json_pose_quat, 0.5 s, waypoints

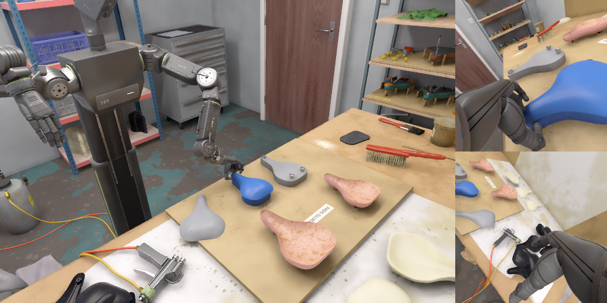R 433 -359 478, -20 -2 -98, 97 13 -20, 81, tips 13 -10 103, 18 89 104, 3 90 105, -11 90 102, -24 88 86. L 556 225 61, 33 1 -94, -9 -100 -4, 29, tips 13 -11 91, 13 -68 92, 5 -36 63, -8 -34 55, -18 -34 49. Base. Camera 1305 -546 831, -61 60 -51, 72 69 -6
{"right": {"position": [0.433, -0.359, 0.478], "rotation": [0.068, -0.656, -0.748, 0.075], "gripper": 0.081, "thumb": [0.013, -0.010, 0.103], "index": [0.018, 0.089, 0.104], "middle": [0.003, 0.090, 0.105], "ring": [-0.011, 0.090, 0.102], "little": [-0.024, 0.088, 0.086]}, "left": {"position": [0.556, 0.225, 0.061], "rotation": [0.011, -0.985, 0.045, -0.166], "gripper": 0.029, "thumb": [0.013, -0.011, 0.091], "index": [0.013, -0.068, 0.092], "middle": [0.005, -0.036, 0.063], "ring": [-0.008, -0.034, 0.055], "little": [-0.018, -0.034, 0.049]}, "base": [0.000, 0.000, 0.000]}

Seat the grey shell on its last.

{"right": {"position": [0.433, -0.359, 0.479], "rotation": [0.067, -0.656, -0.748, 0.076]}, "left": {"position": [0.556, 0.226, 0.136], "middle": [0.005, -0.037, 0.063], "little": [-0.018, -0.032, 0.050]}}
